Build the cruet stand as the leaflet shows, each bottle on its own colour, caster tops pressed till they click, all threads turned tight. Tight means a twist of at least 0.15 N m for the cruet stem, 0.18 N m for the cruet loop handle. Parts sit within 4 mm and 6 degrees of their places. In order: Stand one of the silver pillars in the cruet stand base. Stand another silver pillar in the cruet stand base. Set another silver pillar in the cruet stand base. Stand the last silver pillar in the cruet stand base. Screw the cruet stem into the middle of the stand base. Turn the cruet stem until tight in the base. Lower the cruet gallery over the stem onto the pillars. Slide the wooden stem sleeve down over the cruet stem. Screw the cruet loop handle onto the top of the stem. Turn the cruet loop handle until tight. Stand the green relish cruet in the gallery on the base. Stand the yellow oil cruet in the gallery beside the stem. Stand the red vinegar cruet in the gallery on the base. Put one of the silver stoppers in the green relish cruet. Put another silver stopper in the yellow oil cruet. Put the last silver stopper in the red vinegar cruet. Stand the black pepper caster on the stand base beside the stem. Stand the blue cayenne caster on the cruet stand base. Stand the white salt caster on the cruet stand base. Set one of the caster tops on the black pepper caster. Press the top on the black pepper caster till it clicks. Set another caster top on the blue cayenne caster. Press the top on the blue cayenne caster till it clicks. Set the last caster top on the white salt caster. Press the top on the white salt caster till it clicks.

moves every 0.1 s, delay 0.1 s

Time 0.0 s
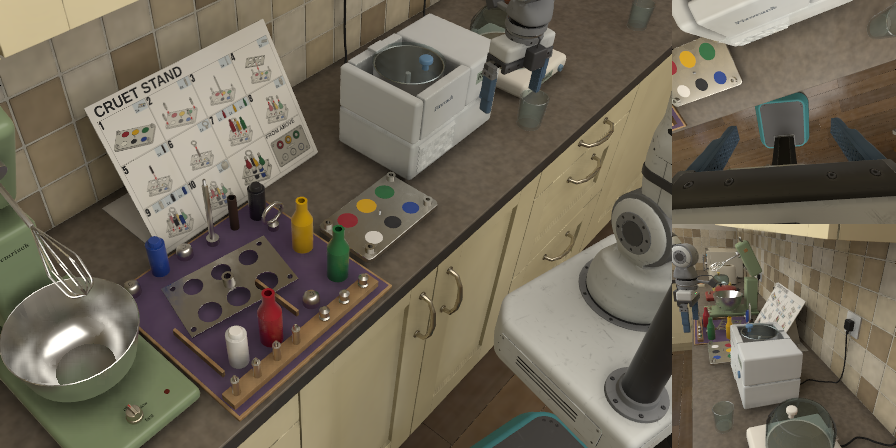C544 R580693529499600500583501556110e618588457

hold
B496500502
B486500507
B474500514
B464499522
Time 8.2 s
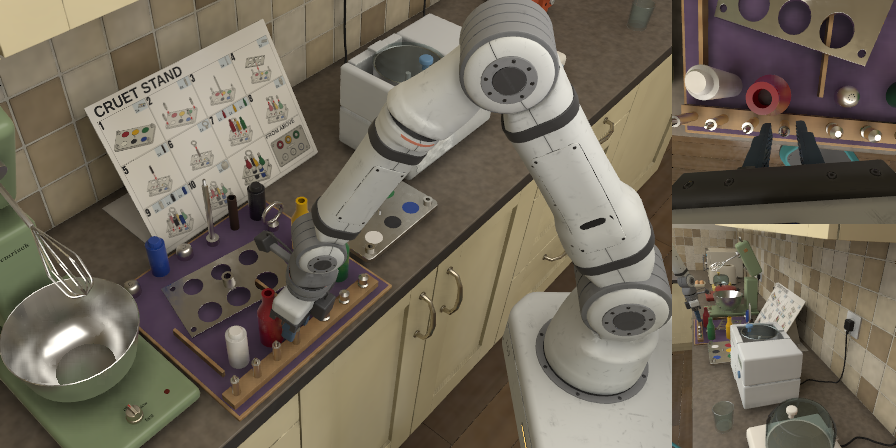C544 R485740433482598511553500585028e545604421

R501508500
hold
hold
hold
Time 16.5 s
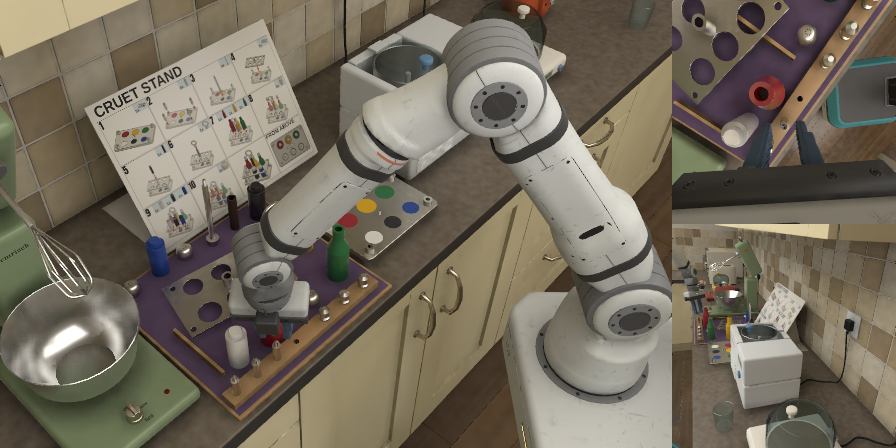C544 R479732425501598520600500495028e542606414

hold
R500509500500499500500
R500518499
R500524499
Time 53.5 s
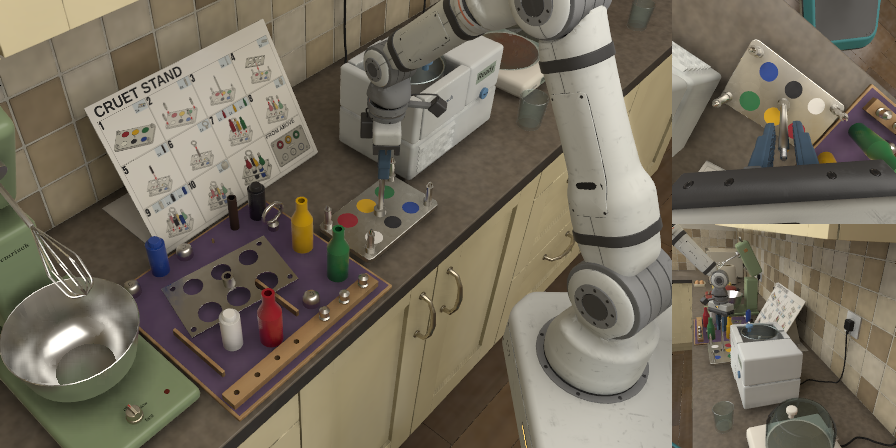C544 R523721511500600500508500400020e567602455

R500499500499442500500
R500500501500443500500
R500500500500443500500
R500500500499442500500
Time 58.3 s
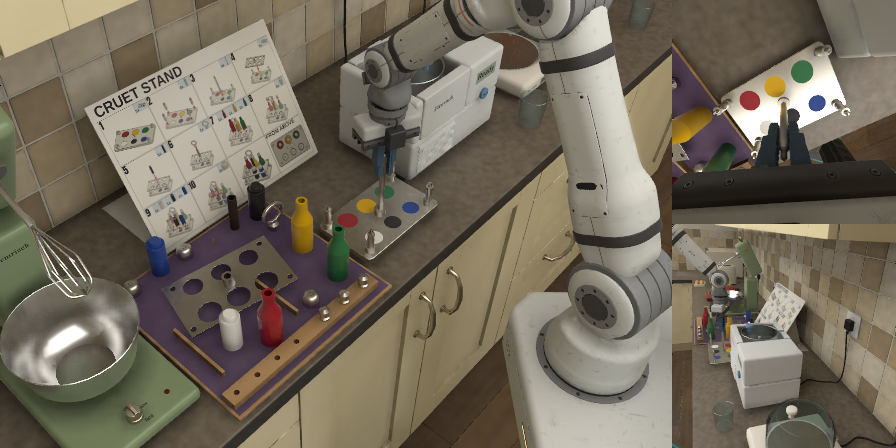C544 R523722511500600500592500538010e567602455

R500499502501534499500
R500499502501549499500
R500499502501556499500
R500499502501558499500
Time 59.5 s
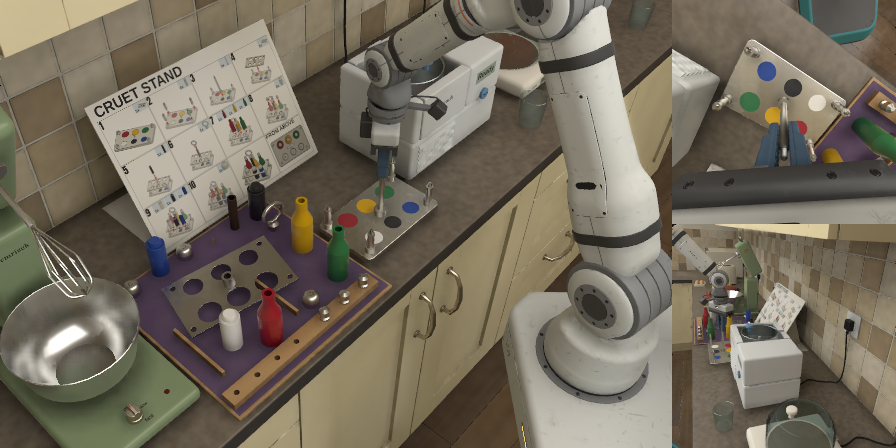C544 R523722511499600500480500402010e567602455

R501499500500534499500
R500499500499513499500
hold
hold
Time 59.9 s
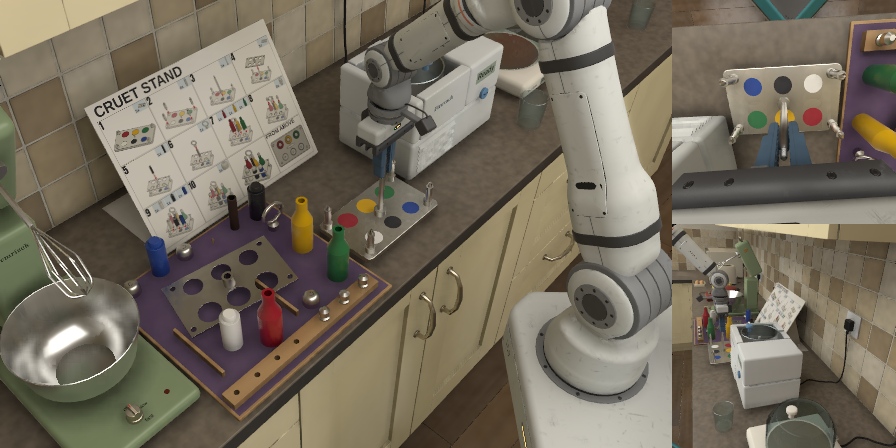C544 R523722511499600500435499424010e567602455

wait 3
R500498500
hold
hold
R500498500499498500510
R500498500499491500500
R500498500499473499500
R500498500499454499500
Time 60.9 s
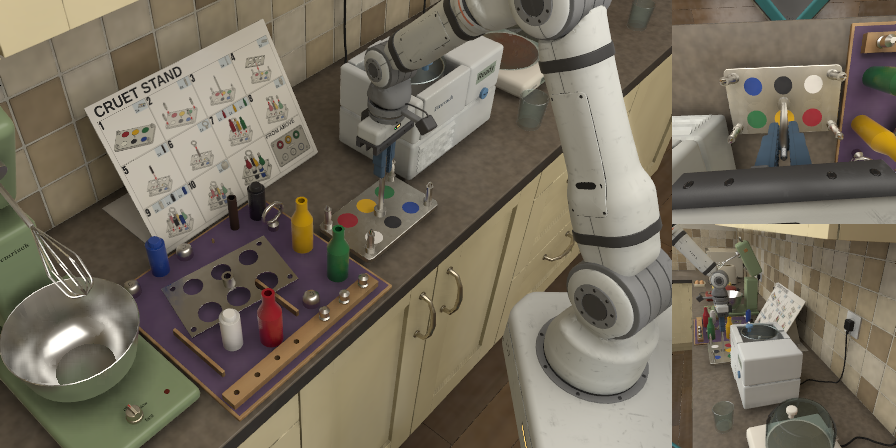C544 R523722511499600500439499421012e567602455

R501501500499444500500
R501501499499442500500
R501500499499442500500
R500500500500442500500
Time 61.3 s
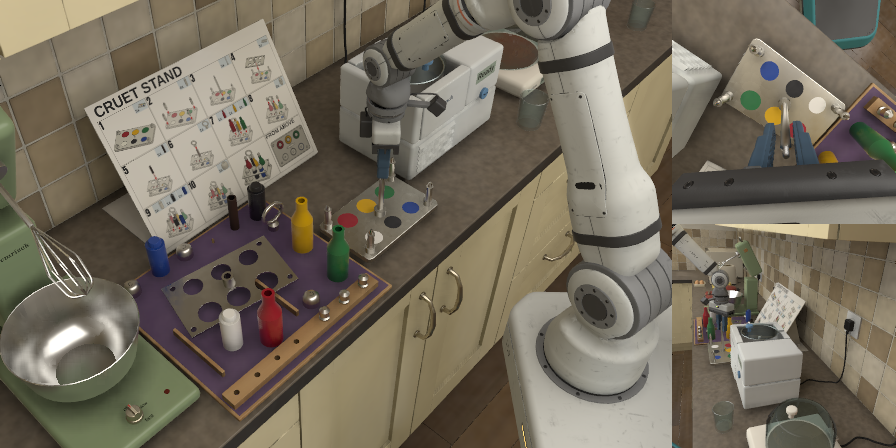C544 R523721512500600499507499400020e567602456

R500500500500442500500
R500500500499442500500
R500500500499442500500
R500500500500443500500
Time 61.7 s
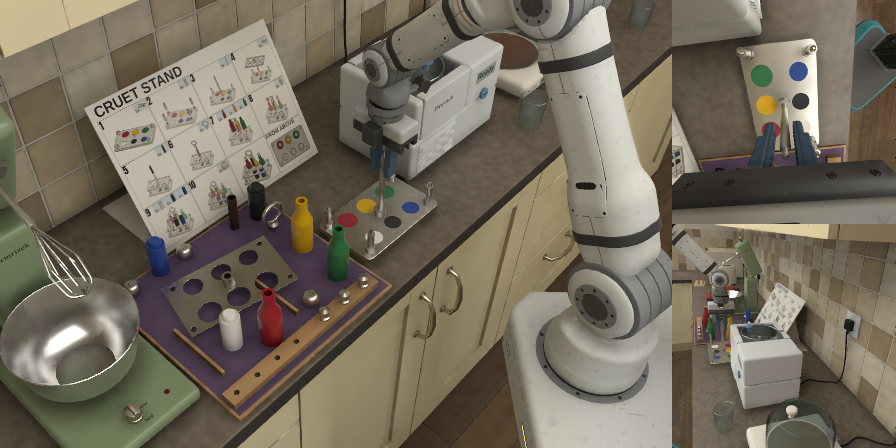C544 R523721511501600500579499439020e567602455

R501500500500443500500
R500499500499442500500
R500500501499442500500
R500500500500442500500
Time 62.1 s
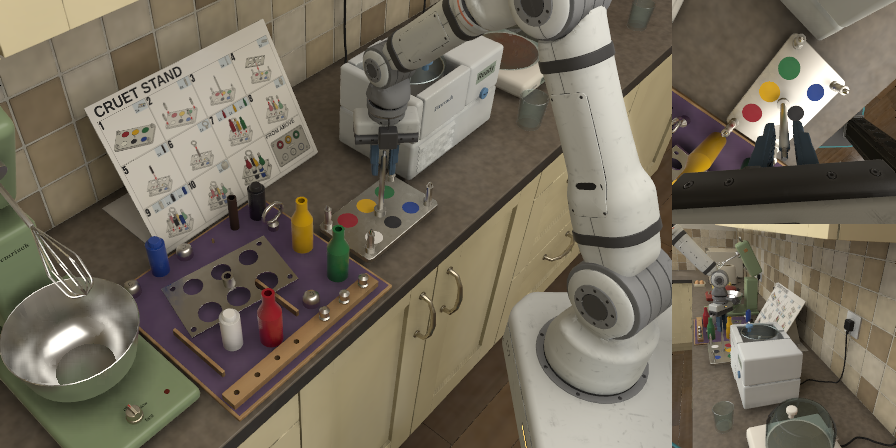C544 R523721511501600500599499517020e567602455

R500500500500442500500
R500499500500442500500
R500500500500442500500
R500500500500442500500
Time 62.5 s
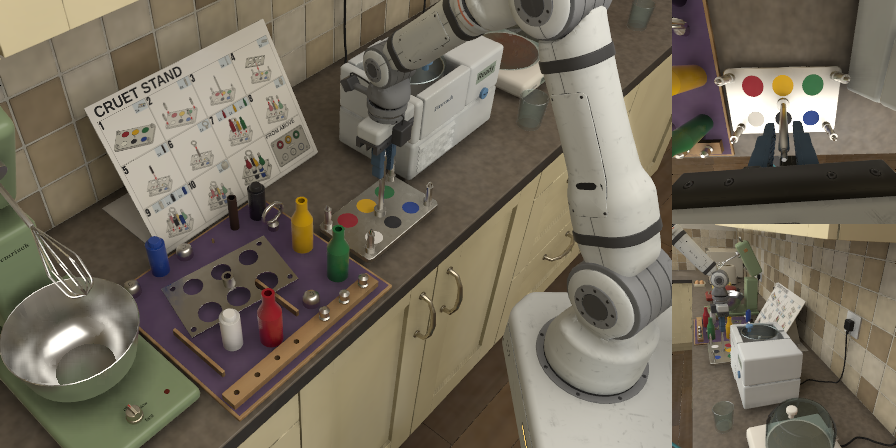C544 R523721512500600501553499585020e567602455

R500499500500442500500
R500499500499443500500
R500500500499443500500
R500500500500442500500
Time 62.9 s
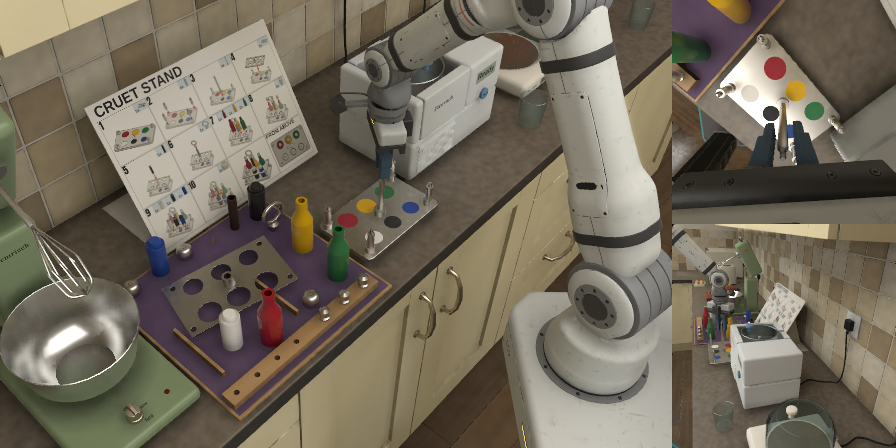C544 R523721511499600501473499596020e567602455

R500500500500442500500
R500500500500442500500
R500500500500442500500
R500500500500442500500
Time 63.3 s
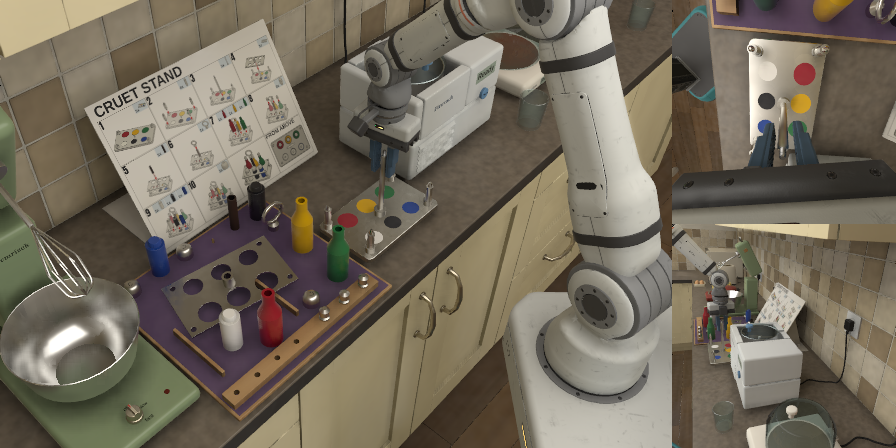C544 R523721511499600500411499545020e567602455

R500499499500442500500
R500500500499446500500
R500500500499466500500
R500500500500487500500
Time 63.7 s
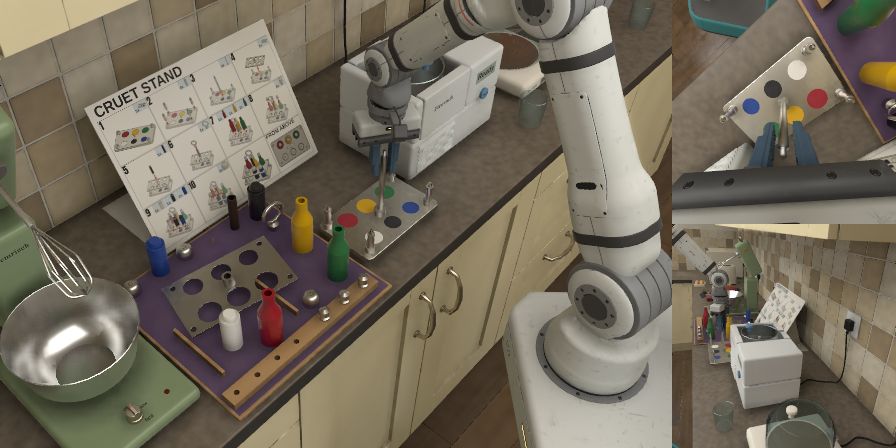C544 R523721511499600500406499465020e567602455

hold
hold
hold
hold
hold
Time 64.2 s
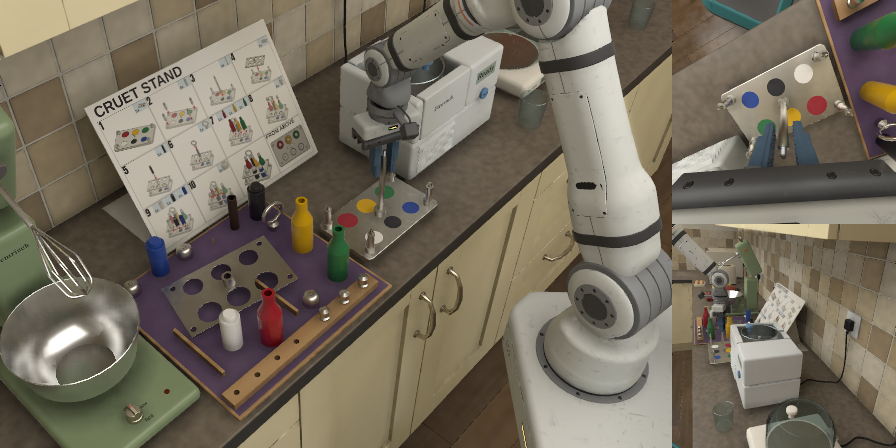C544 R523721511500600500411499455020e567602455

R501501500
hold
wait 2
R500499500500503500480
R500499500500509500500
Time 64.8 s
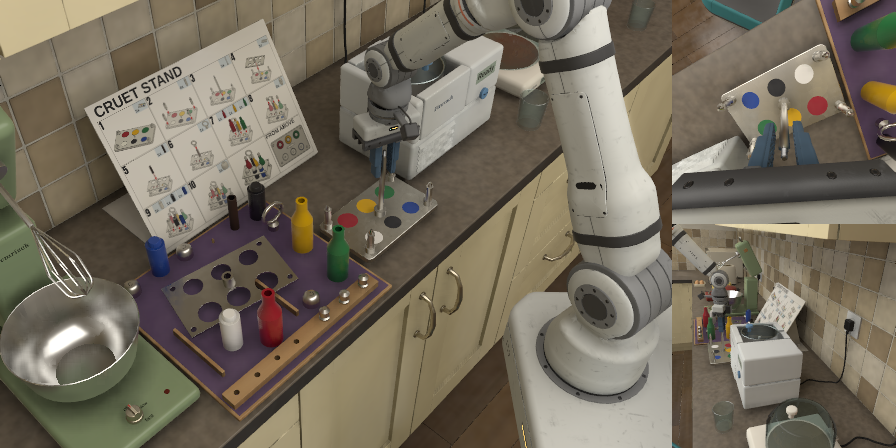C544 R523722511500600500411499455020e567602455

R500500500500527500500
R500500501500546500500
R500500501500556500500
R500500501501557500500
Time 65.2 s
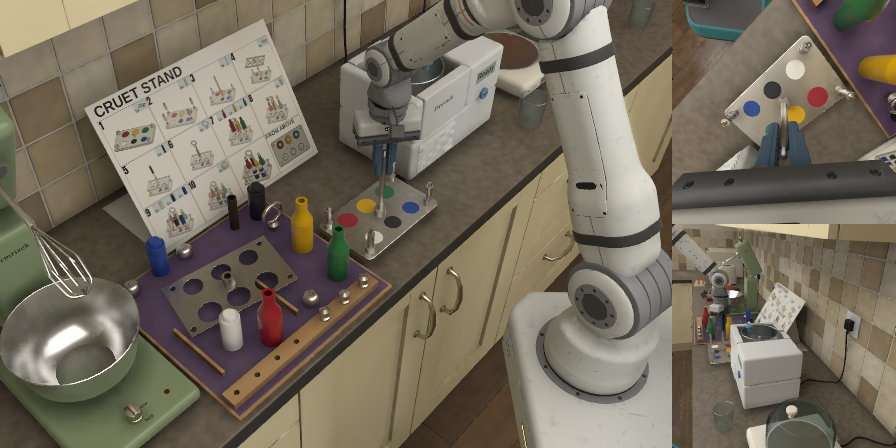C544 R523721511499600499400499490010e567602456

R500500501501557500500
R500500501501558500500
R500500501501558500500
R500500501501558499500
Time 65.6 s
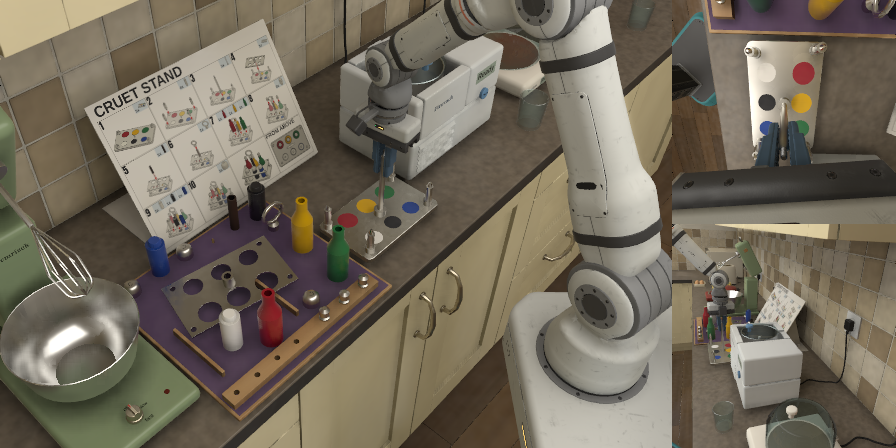C544 R523721511499600500426499567010e567602455

R500500501501558499500
R500500501501558499500
R500500501501558499500
R500500501501558499500
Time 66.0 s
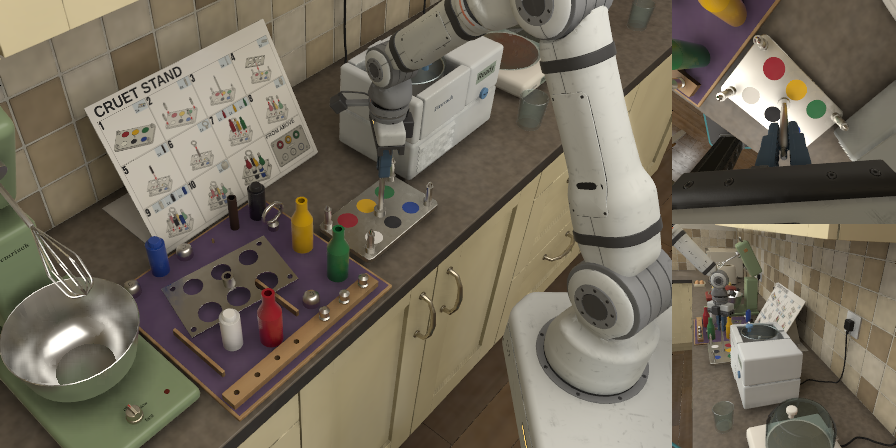C544 R523721511499600500500500600010e567602455

R500500501501558499500
R500500501501558499500
R500500501501557499500
R500500501500557499500
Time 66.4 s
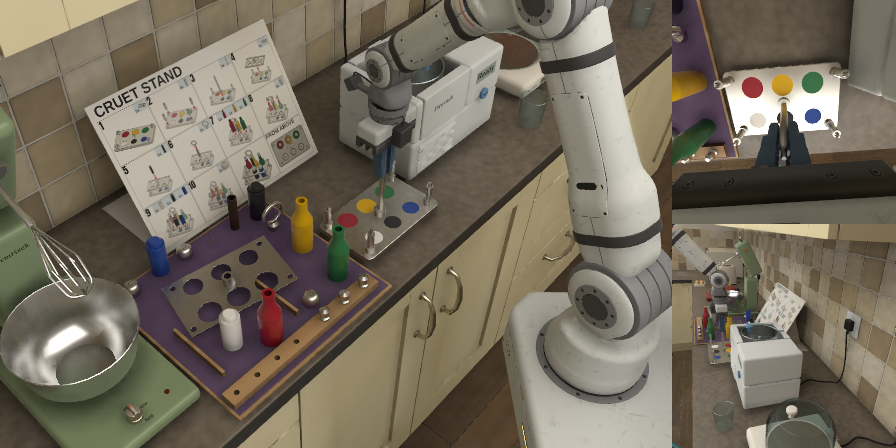C544 R523721511499600500574500567010e567602455

R500500501500558499500
R500500501500558499500
R500500501500558499500
R500500501500558499500
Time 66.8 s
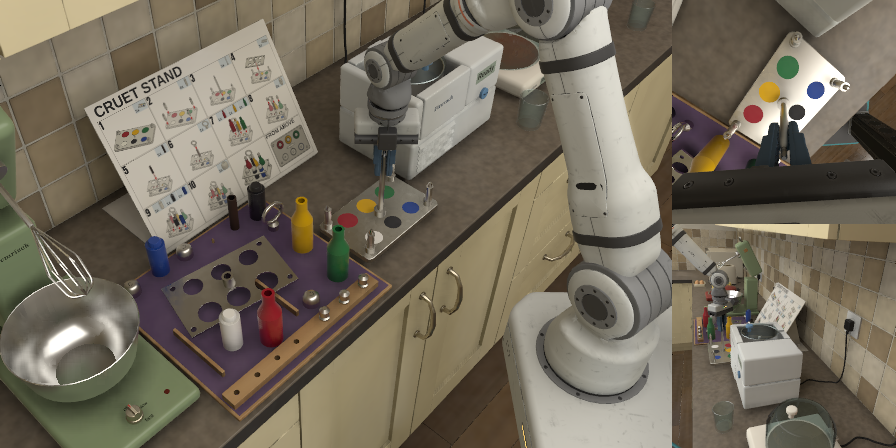C544 R523722511500600500600500490010e567602455

R500500501500558499500
R500500501500558499500
R500500501500558499500
R501500501500558499500
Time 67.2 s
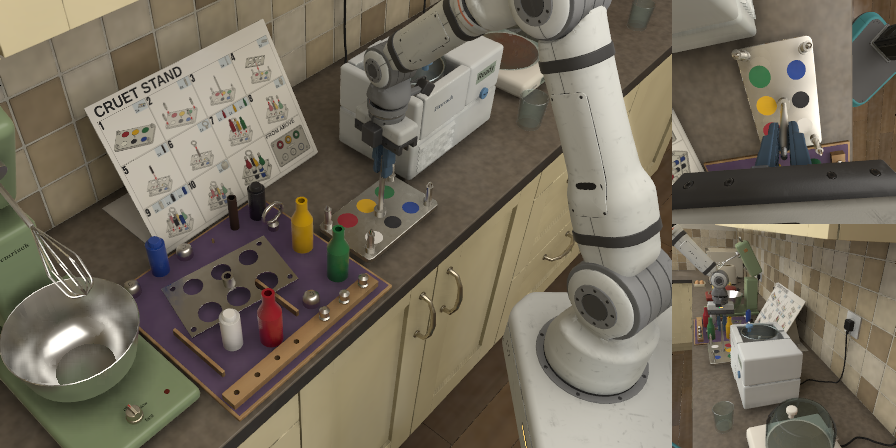C544 R523722511500600500559500420010e567602455

R501500501500557499500
R500500501500557499500
R500500501500558499500
R500500501500554500500
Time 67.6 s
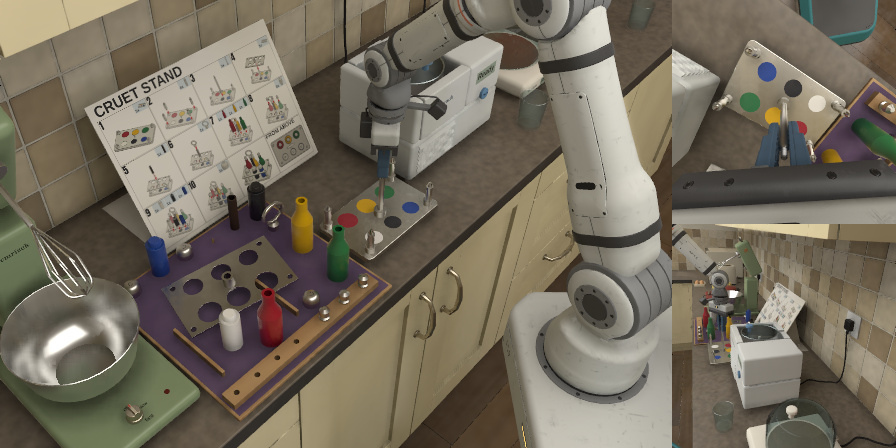C544 R523722511500600500481499402010e567602456

R500500501500535500500
hold
hold
R500500500500500500500
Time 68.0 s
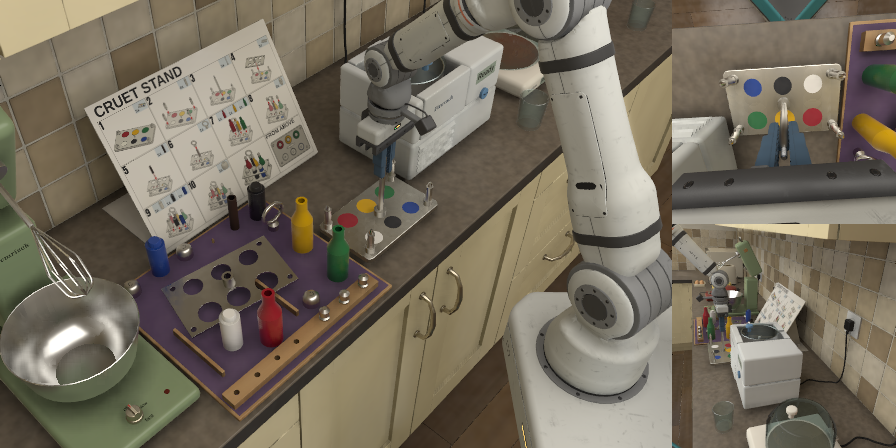C544 R523722511499600499435499424010e567602456

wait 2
R500500500500497500510
R500500500500491500500
R500500500499472500500
R500500500499454500500
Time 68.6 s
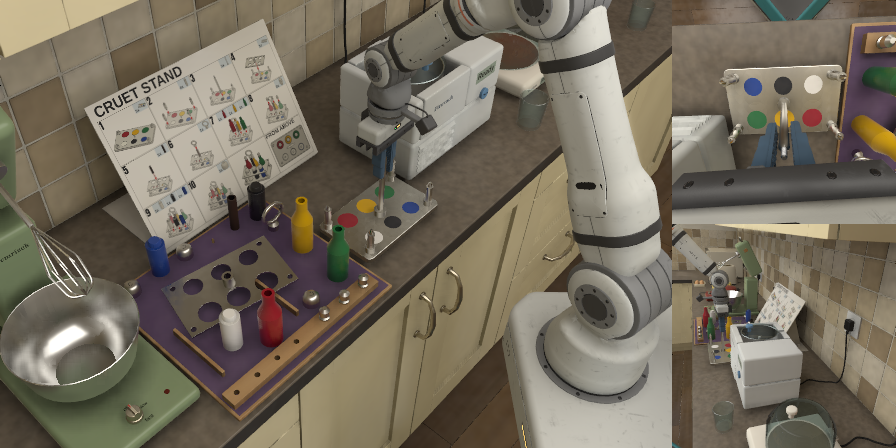C544 R523722511499600500438499421020e567602456

R501500501500444500500
R501500500500442500500
R500500500500442500500
R500500500499442500500
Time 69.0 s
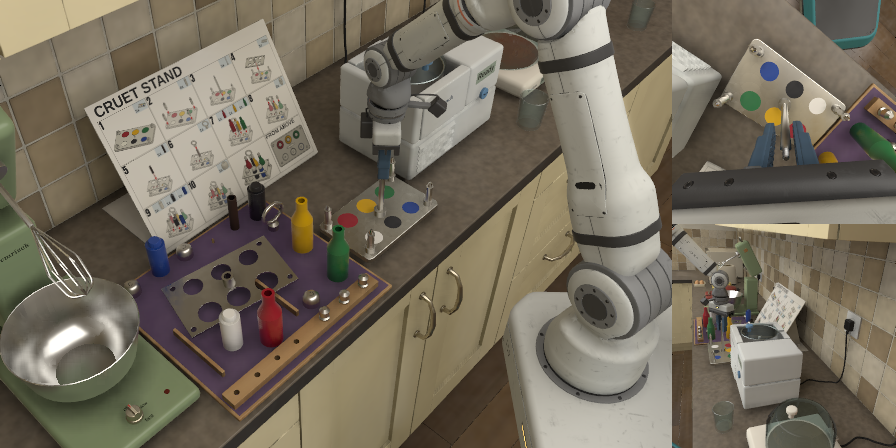C544 R523722511500600499507499400020e567602456

R500500500499442500500
R500500500500442500500
R500500500500442500500
R500500500500442500500
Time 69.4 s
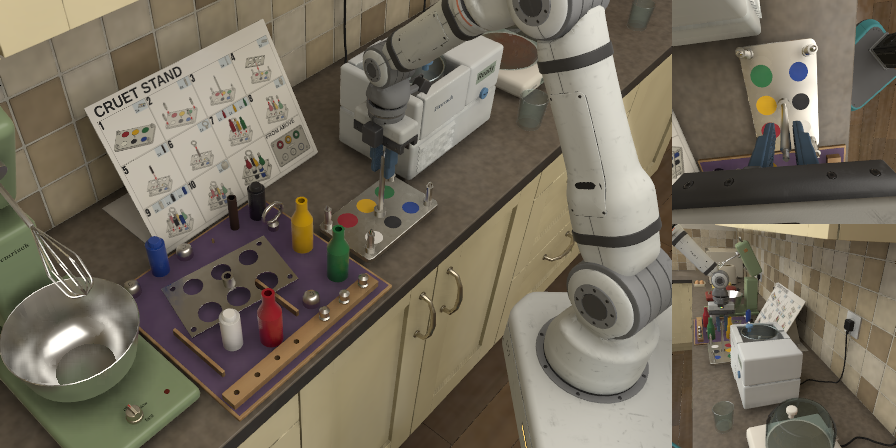C544 R523722512501600500579499439020e567602456

R500500500499442500500
R500499500499443500500
R500499500500443500500
R500500500500442500500
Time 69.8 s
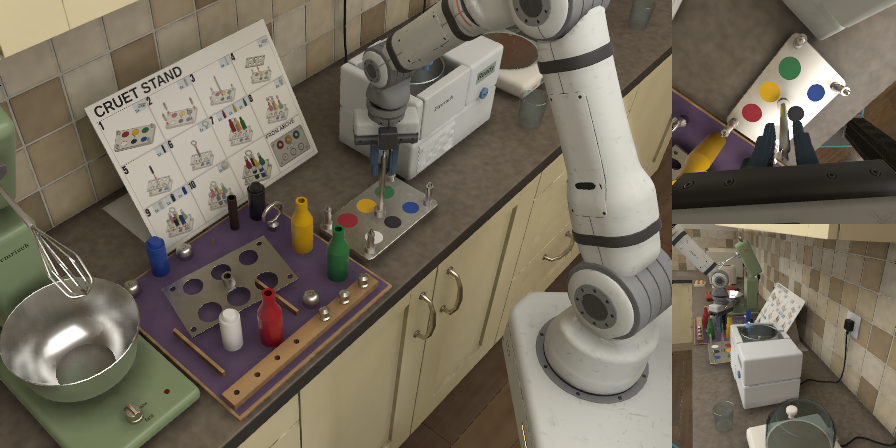C544 R523722511501600500599499517020e567602456

R500500500500442500500
R500500500500442500500
R500500500500442500500
R500500500499442500500
